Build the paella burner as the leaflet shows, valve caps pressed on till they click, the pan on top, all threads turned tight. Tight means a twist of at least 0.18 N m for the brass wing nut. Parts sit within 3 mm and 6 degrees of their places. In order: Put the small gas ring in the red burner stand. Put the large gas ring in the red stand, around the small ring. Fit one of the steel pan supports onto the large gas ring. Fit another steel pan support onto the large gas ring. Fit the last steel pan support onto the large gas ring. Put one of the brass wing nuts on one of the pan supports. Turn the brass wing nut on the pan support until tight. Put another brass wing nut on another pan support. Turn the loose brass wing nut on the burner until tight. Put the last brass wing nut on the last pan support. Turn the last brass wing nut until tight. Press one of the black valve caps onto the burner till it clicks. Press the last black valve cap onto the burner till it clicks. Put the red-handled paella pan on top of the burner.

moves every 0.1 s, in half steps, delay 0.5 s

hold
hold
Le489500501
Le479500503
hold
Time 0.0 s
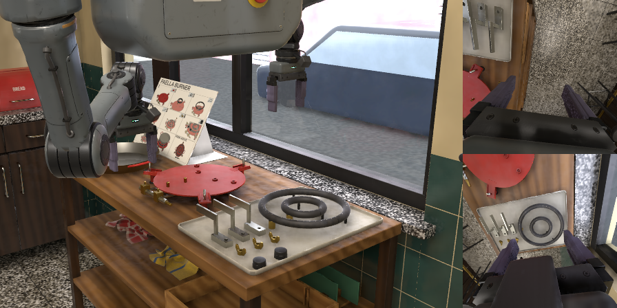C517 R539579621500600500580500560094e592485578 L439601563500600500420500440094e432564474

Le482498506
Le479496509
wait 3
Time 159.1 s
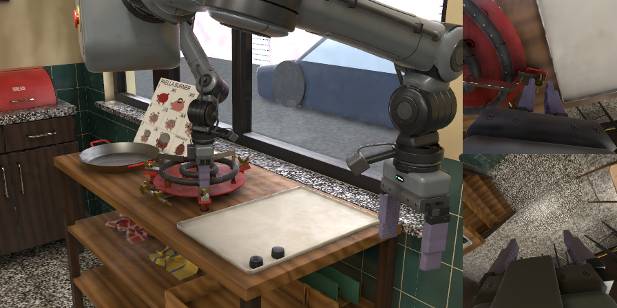C517 R564591429500600500529500404094e506496394 L480634614499600503514503401022e458519670

L500500500
hold
L500500500
L496508499
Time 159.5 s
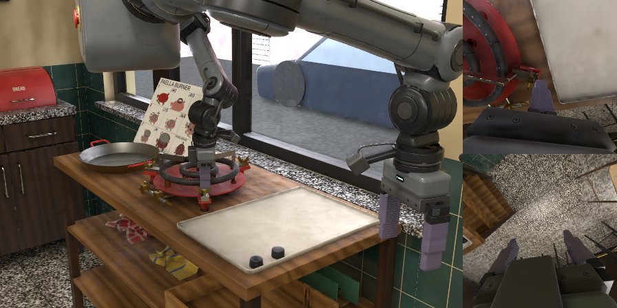C517 R564591429500600500529500404094e506496394 L481633609498599513513514402000e470524664

L490514499
L483516502
L475514505
L470508514
L472502524
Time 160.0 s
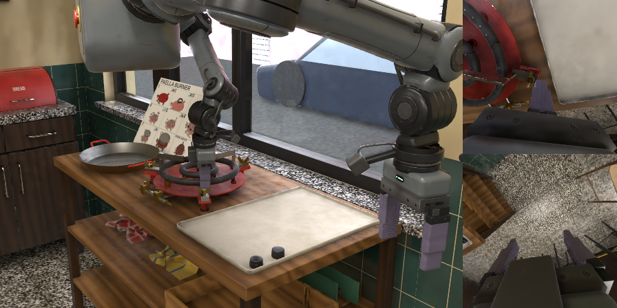C517 R564591429500600500529500404094e506496394 L481634609498599514513514402000e471525663

L485500534
L495500540
L511500543
L529500537500500500500
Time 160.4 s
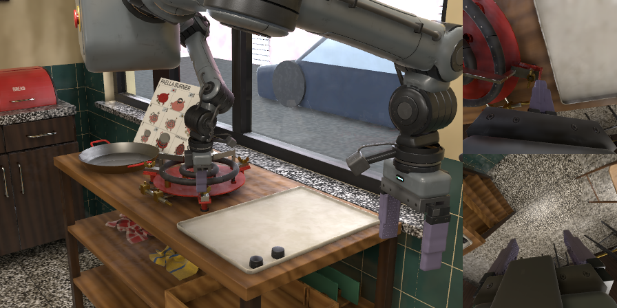C517 R564591429500600500529500404094e506496394 L476637610498599514513514402000e468526664

L543500520
L547500506
L549500489
L538500477
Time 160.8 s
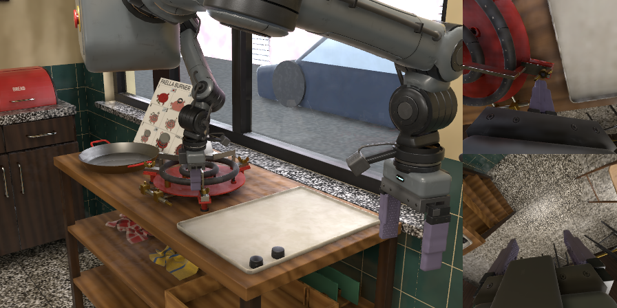C517 R564591429500600500529500404094e506496394 L473637616498599514513514402000e461523668

L522500464
L509500458
L491500458
L471500466e515512489
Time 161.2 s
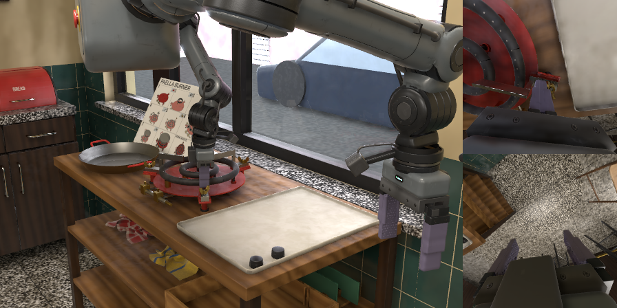C517 R564591429500600500529500404094e506496394 L482637621498599514513514402000e464522667

L458500478
L454502490
L451502506
L461500522
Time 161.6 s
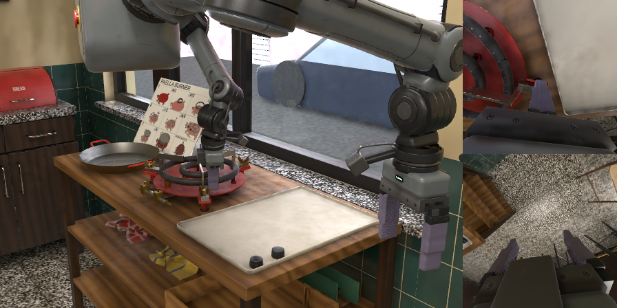C517 R564591429500600500529500404094e506496394 L486637615498599514513514402000e470524664

L477498533
L491500539e454484521
L507500542e457488517
L522500539
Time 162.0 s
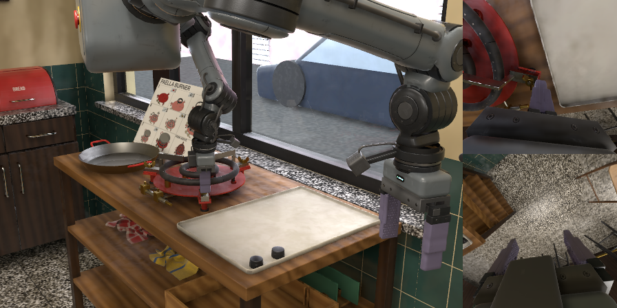C517 R564591429500600500529500404094e506496394 L477637610498599514513514402000e468526664

L539500525
L548500511
L549500497
L544500482
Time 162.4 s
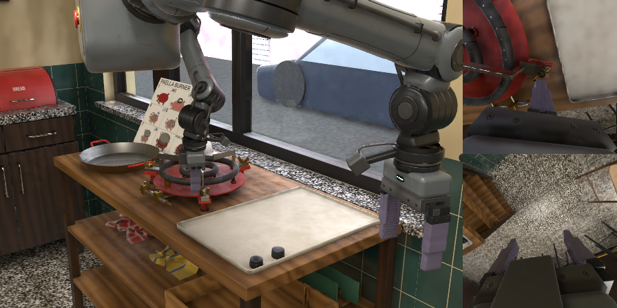C517 R564591429500600500529500404094e506496394 L474637615498599513513514402000e461524667

L527500468
L514500462
L499500457
L481500461
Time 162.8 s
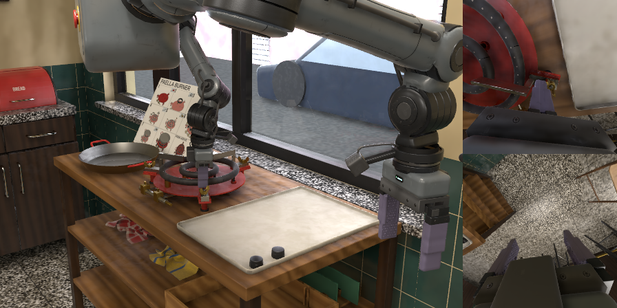C517 R564592429500600500529500404094e506496394 L480637621498599514513514402000e460522668

L462500474
L452502486
L452502501
L456500515
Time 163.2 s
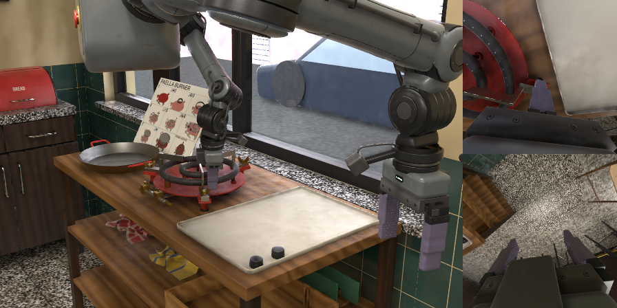C517 R564592429500600500529500404094e506496394 L486637616498599514513514402000e468525665

L472500531
L485500540
L501500543
L519500539
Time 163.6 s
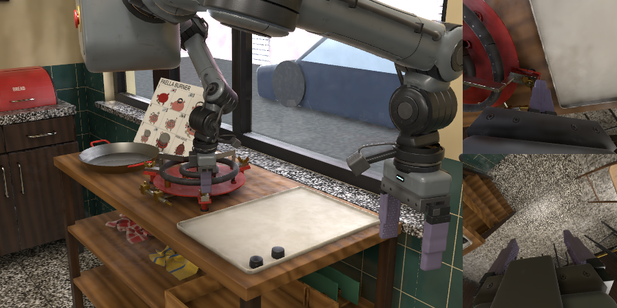C517 R564591429500600500529500404094e506496394 L480637610499599514513514402000e468528663

L537500528e509486502
L546500517e527490496
L551500501e535502490
L547500484
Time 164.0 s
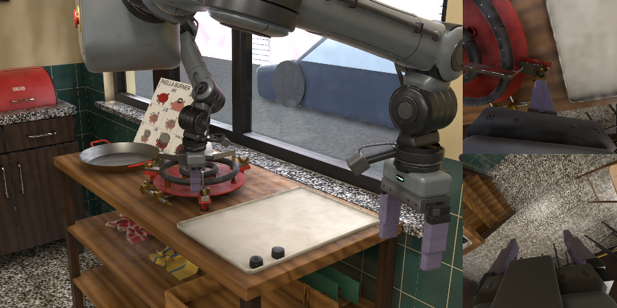C517 R564591429500600500529500404094e506496394 L473637615498599514513514402000e459525667

L530500470
L518500463
L503500459
L485500459
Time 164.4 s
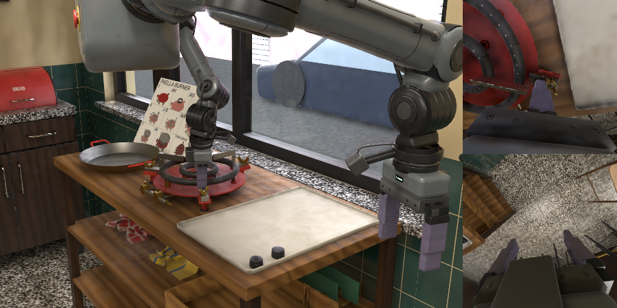C517 R564592429500600500529500404094e506496394 L481638621498599514513514402000e462522668

L466500469
L456500481
L450502497
L453502513
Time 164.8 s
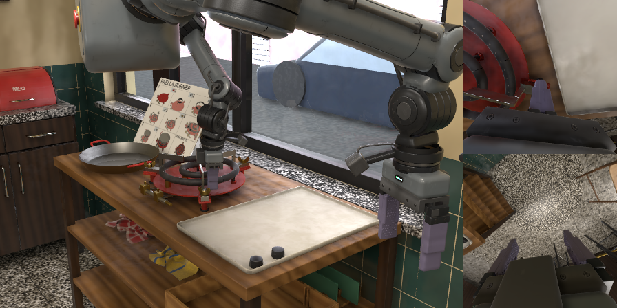C517 R564592429500600500529500404094e506496394 L486638616498599514513514402000e468525665

L467500527
L480500536
L497500541
L511500543
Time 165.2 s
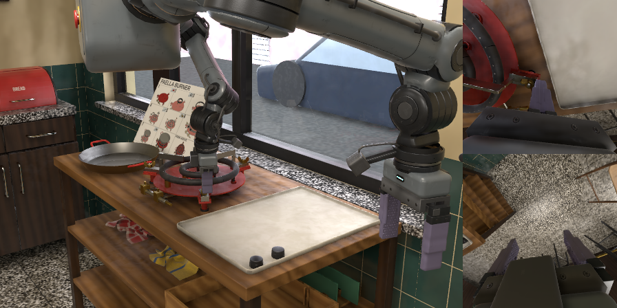C517 R564591429500600500529500404094e506496394 L481637610499599514513514402000e469528663

L531500534e503482505
L543500520
L547498506
L545498496
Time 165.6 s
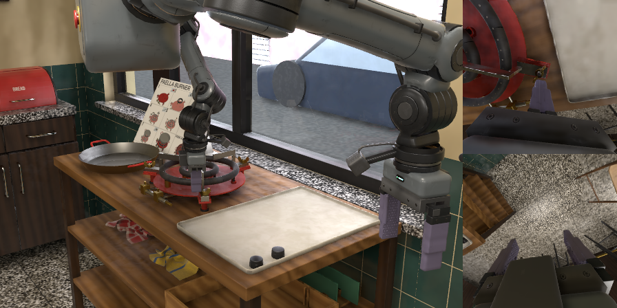C517 R564591429500600500529500404094e506496394 L474638614498599514513514402000e460526667

L532500487
L519500487
L508496494
L500490500
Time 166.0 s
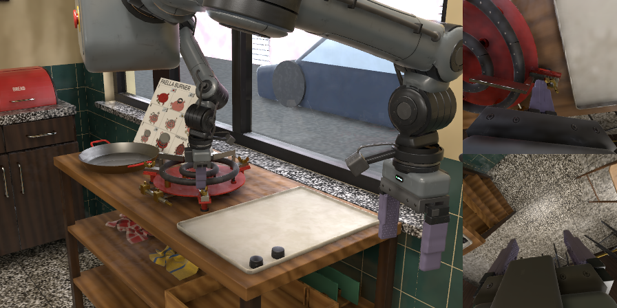C517 R564591429500600500529500404094e506496394 L480638621498599514513514402000e461522668

L497482503
L494480501497500500526
L485486490490500499500
L474494481483500499500
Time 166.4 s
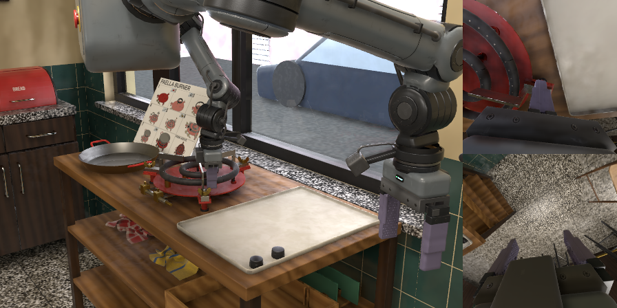C517 R564591429500600500529500404094e506496394 L485638619498599514513514402000e465523666

L474498481481500497500
L482500487486500498500
L491500492493500499500
hold
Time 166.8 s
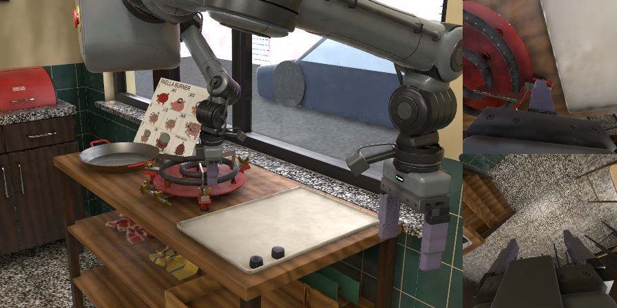C517 R564591429500600500529500404094e506496394 L485634619498599512513512402000e462521668

hold
hold
hold
hold
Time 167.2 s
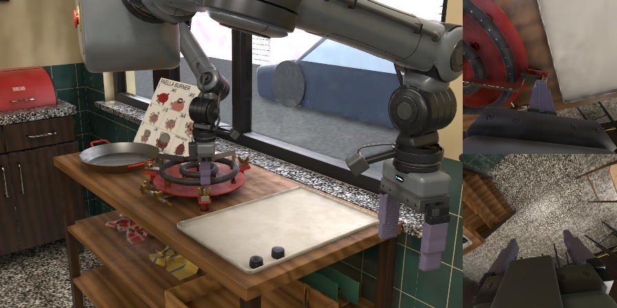C517 R564591429500600500529500404094e506496394 L480633616499600501513501401000e455519671

L500504500
L500512500
L498524499498500499500
L498532499
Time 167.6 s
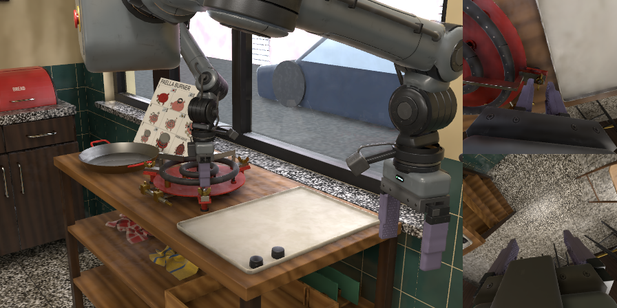C517 R564591429500600500529500404094e506496394 L480633615499600500513500401026e454519671

L500526500
L501516498
L502508501
hold
hold
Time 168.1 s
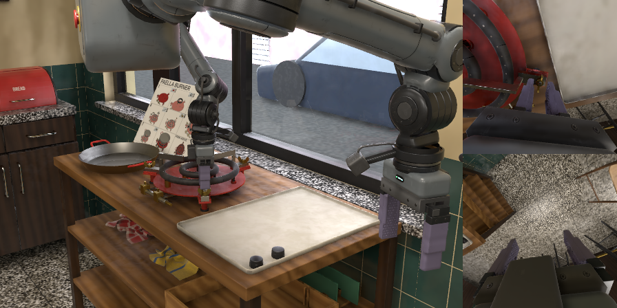C517 R564591429500600500529500404094e506496394 L480637615500600500513500401026e454521670

L500500500500500500474
hold
hold
hold
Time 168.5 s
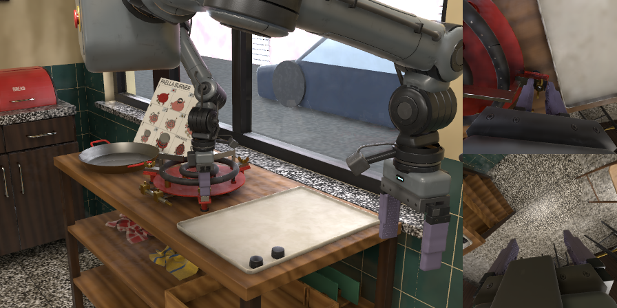C517 R564591429500600500529500404094e506496394 L480641615500600500513500401026e455522670

hold
hold
L500498500500502500500
L500498500500512500500
L500498500500522500500
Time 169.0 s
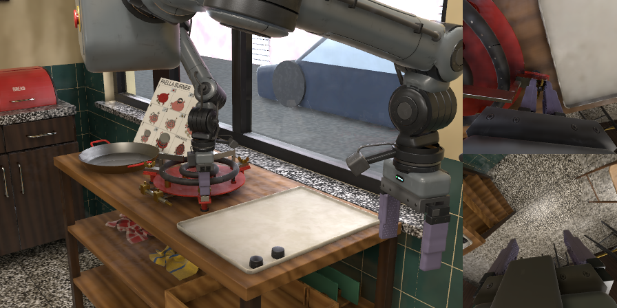C517 R564591429500600500529500404094e506496394 L480641615500600500513500401016e455522670

L500498500500528500500
L500498500500528500500e511494499
L500498500500528500500
L500498500500532500500
L500498500500550500500
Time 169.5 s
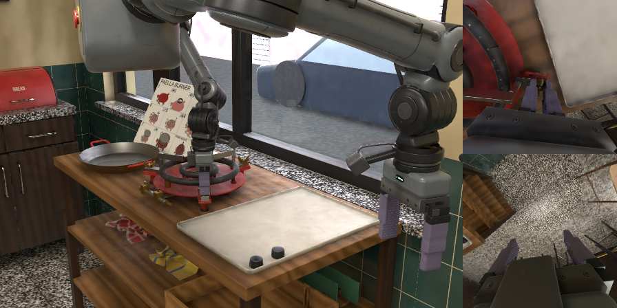C517 R564591429500600500529500404094e506496394 L480641615500600500505500400016e455522670

L500498500500566500500e501500498
L500498500500556500500
L500498500500538500500
L500498500500530500500
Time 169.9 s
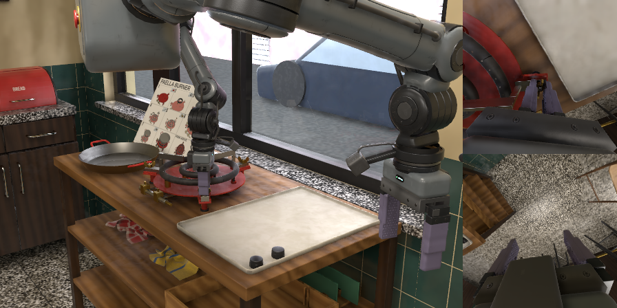C517 R564591429500600500529500404094e506496394 L480641615500600500485500401016e457521669

L500498500500528500500
L500498500500528500500
L500498500500530500500
L500498500500538500500e496500502
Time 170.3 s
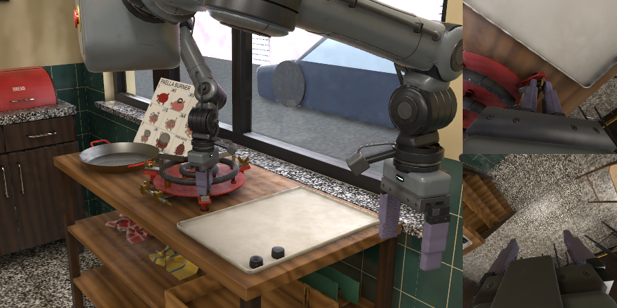C517 R564591429500600500529500404094e506496394 L480641615500600500445500416016e458521669

L500498500500546500500e486506501
L500500500500550500500
L500500500500550500500
L500500500500550500500
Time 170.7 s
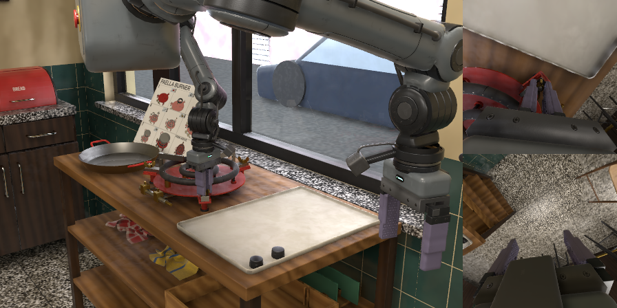C517 R564591429500600500529500404094e506496394 L480641615500600500431500428016e458521669

L500500500500548500500
L500500500500530500500
L500500500500512500500
hold
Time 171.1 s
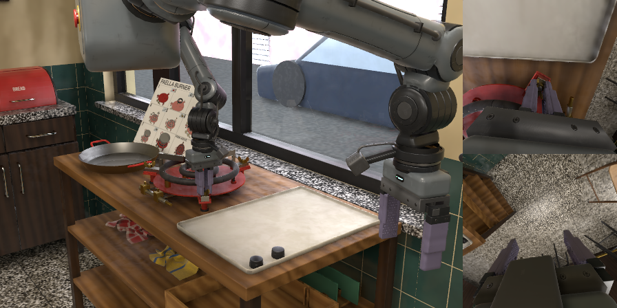C517 R564591429500600500529500404094e506496394 L480641615500600500410500456015e457521669

hold
L500500500500504500511
hold
hold
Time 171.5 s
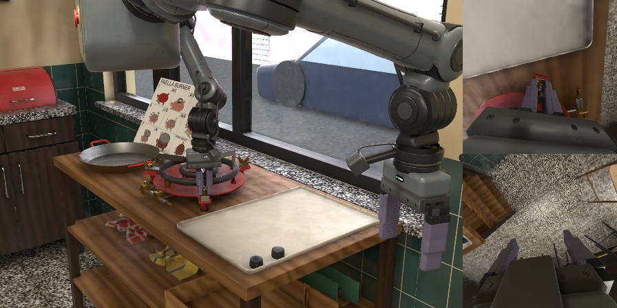C517 R564591429500600500529500404094e506496394 L480641615500600500402500480015e458521669

hold
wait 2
L500498500
L500494500
L500486500
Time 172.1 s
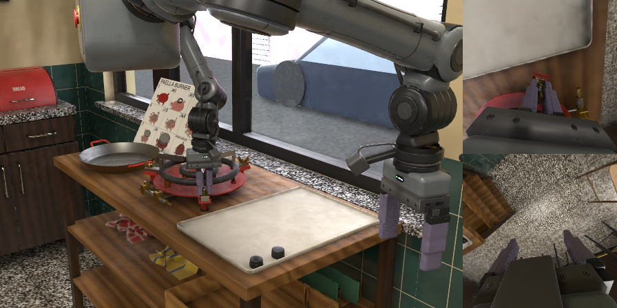C517 R564591429500600500529500404094e506496394 L480641615500600500402500481022e458521669

L500476500
L503470497500496500500
L506470492500488500500
L514476480500468500524
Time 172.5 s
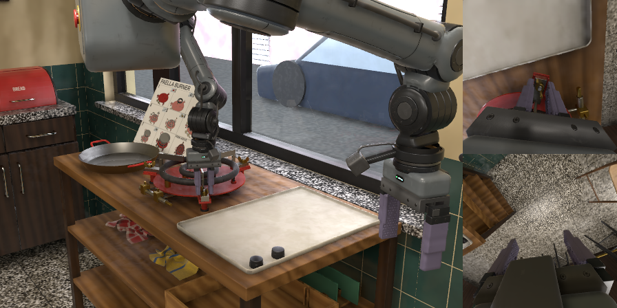C517 R564591429500600500529500404094e506496394 L480640615500600500402500482026e458521669

L524484462500442500500
L534494447500422500500
L541498438500410500500e564534467
L543500437500404500500e566536461
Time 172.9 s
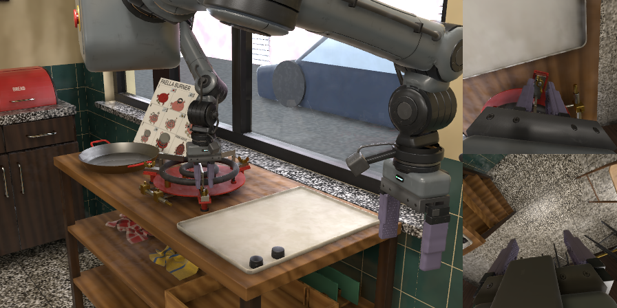C517 R564591429500600500529500404094e506496394 L480635615500600500402500480026e457518670

L543500437500402500500e560538456
L541500435500402500500e554540454
L540500437500402500500e551538451
L540500437500402500500
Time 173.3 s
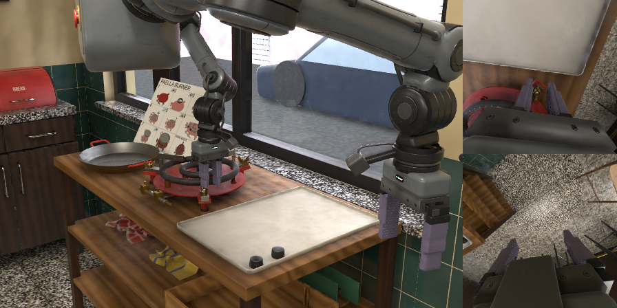C517 R564591429500600500529500404094e506496394 L486632606500600500422500437037e463521668

L543500437500404500500
L543500437500404500500
L541500435500402500500e544526441
L540500437500402500500e553510440
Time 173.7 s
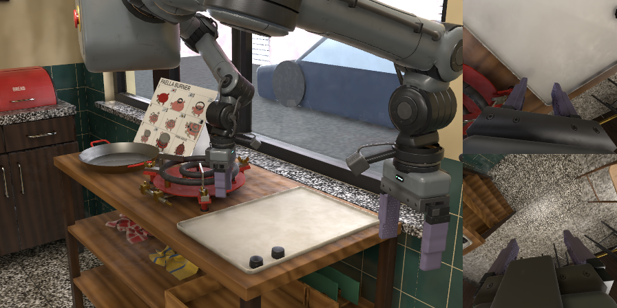C517 R564591429500600500529500404094e506496394 L495632591500600500484500401050e476529658

L543500437500402500500e559496439
L541500438500404500500e558490437
L541500438500404500500e552490434
L541500438500404500500e544494435
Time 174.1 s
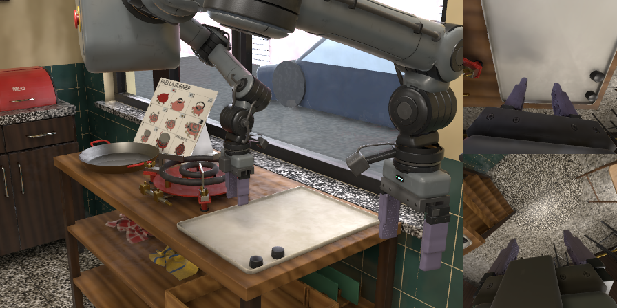C517 R564591429500600500529500404094e506496394 L504632577500600500555500416050e486538647

L540500437500402500500e540494434
L539502441500410500500e529502438
L536506447500422500500e515512445
L529514459500444500500
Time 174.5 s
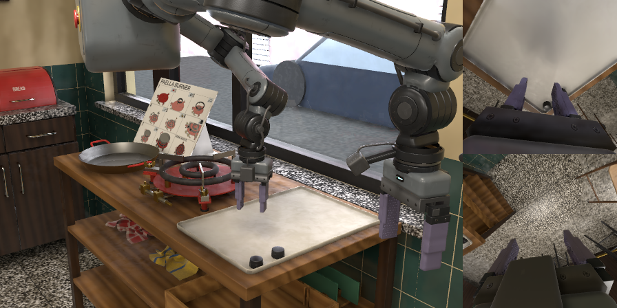C517 R564591429500600500529500404094e506496394 L513632563500600500597500475050e498538633

L520524473500470500500
L513530485500488500500
L511530491
L508522494
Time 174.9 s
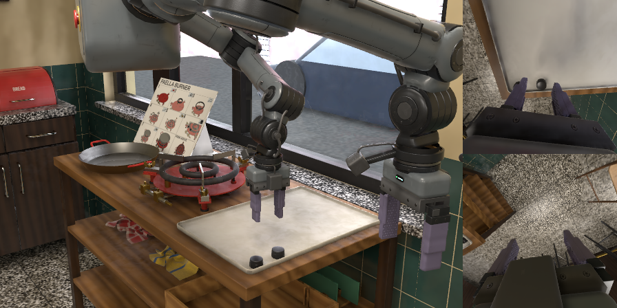C517 R564591429500600500529500404094e506496394 L522632550500600500590500543050e506537618

L505514497
L503506500
hold
hold
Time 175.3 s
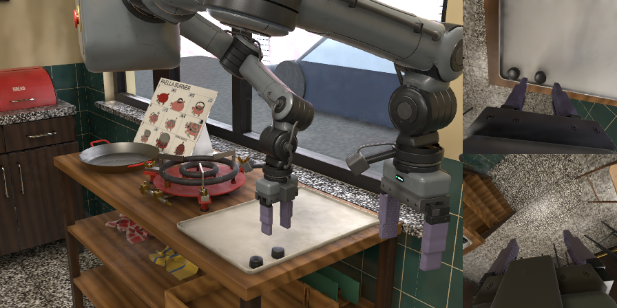C517 R564591429500600500529500404094e506496394 L526638544500600500579500561050e507541610

L500502500
L500508500
L500518500
L500528500
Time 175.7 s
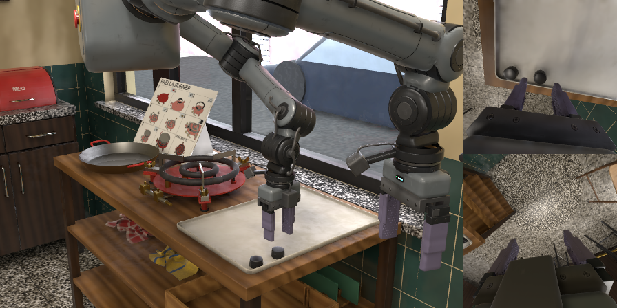C517 R564591429500600500529500404094e506496394 L527640544500600500579500561050e506542608

L500534500
L500534500
L500532500
L500528500
L499520502
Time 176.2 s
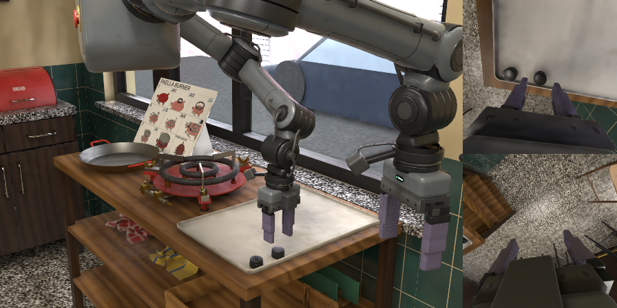C517 R564591429500600500529500404094e506496394 L527643544500600500579500561050e505544607

L500512500
hold
hold
L500500500500500500460
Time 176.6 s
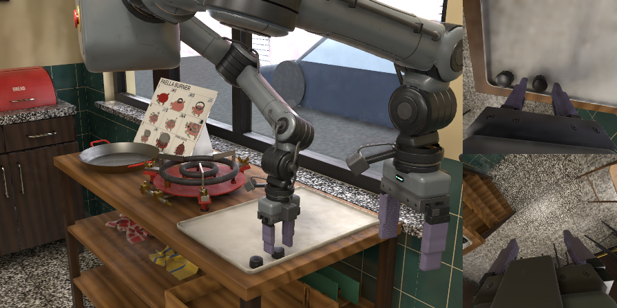C517 R564591429500600500529500404094e506496394 L527651544500600500579500561050e504547604

L500500500500500500460
L500500500500500500460
hold
L500500500500500500465
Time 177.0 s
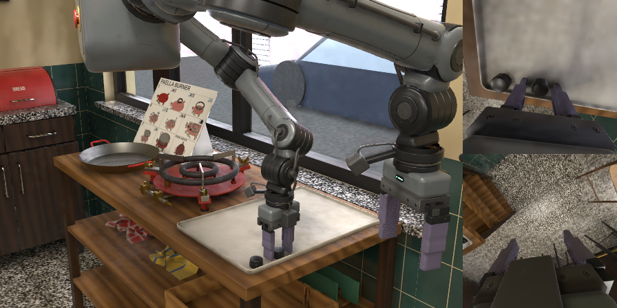C517 R564591429500600500529500404094e506496394 L527653544500600500579500561050e503548604

hold
hold
hold
hold
hold
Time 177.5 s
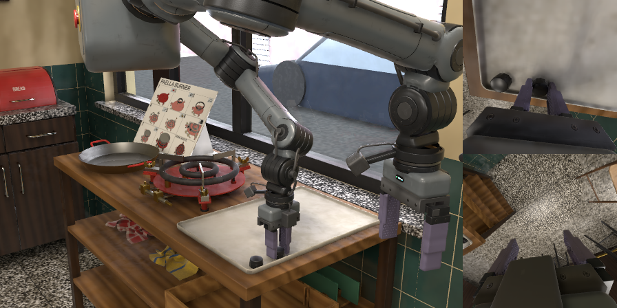C517 R564591429500600500529500404094e506496394 L527653544500600500579500561031e503548604

hold
L500496500
L500492500
L502486501
L500478503
L495472506
L486472514
L463476535e493488552
L440482559e480490577
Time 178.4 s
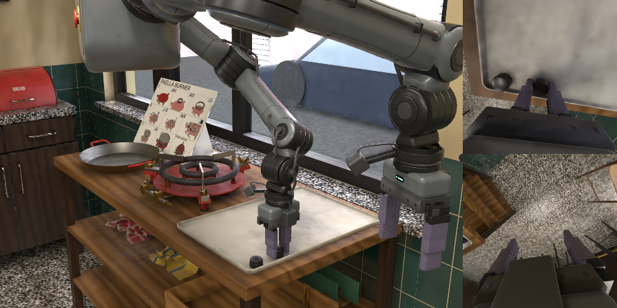C517 R564591429500600500529500404094e506496394 L527652544500600500579500561031e504547605

L423486576e466494594
L415490583e455492598
L413490586e448488597
L413488586e440484593
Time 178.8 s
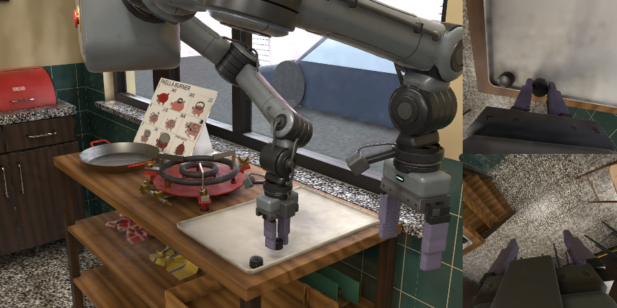C517 R564591429500600500529500404094e506496394 L525646546500600500579500561031e503545612

L411490585e434480591
L411490585e428474589
L413490586e417470587
L413488586e407464584
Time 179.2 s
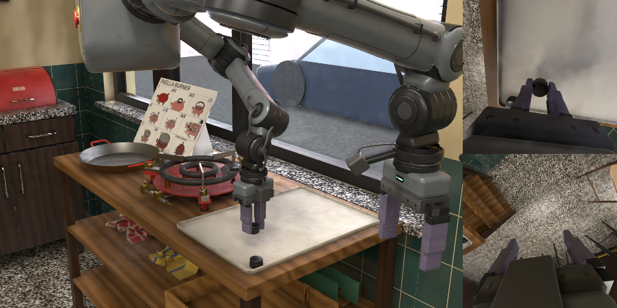C517 R564591429500600500529500404094e506496394 L510643561500600500579500561031e497544627

L413488586e398454579
L413490586e387446573
L413490586e376438564
L413488586e364434550
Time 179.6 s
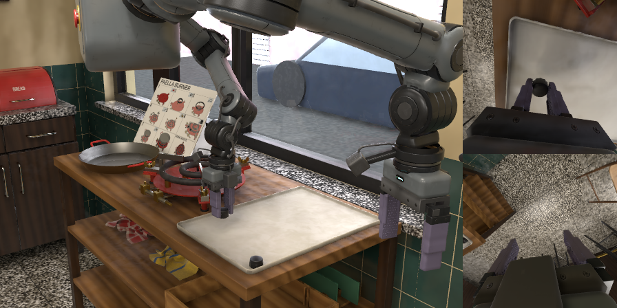C517 R564591429500600500529500404094e506496394 L491641580500600500579500561031e483539648

L414488584e354430537
L415490583
L427492572
L445496556
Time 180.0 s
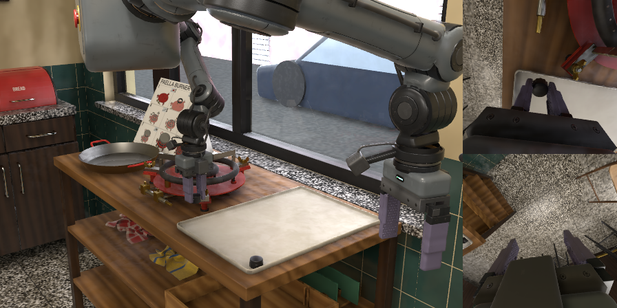C517 R564591429500600500529500404094e506496394 L469638601500600500579500561031e454526668

L467504533
L486510514
L497510503
L500508500
